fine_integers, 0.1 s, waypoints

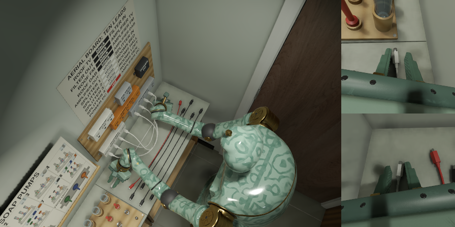R 608 -273 33, 18 -68 -71, -96 -27 1, 28. L 616 277 31, 19 68 -71, 97 -26 1, 28. Base. Camera 171 392 1593, 22 -36 -91, -87 -49 -2
60808,-27341,3256,20236,-15263,8296,2823,61555,27671,3125,-20192,-15537,-8431,2833,0,0,0

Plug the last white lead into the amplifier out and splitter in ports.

60830,-27404,1847,20243,-15249,8287,2823,61560,27656,1784,-20199,-15536,-8430,2833,10,-3,2
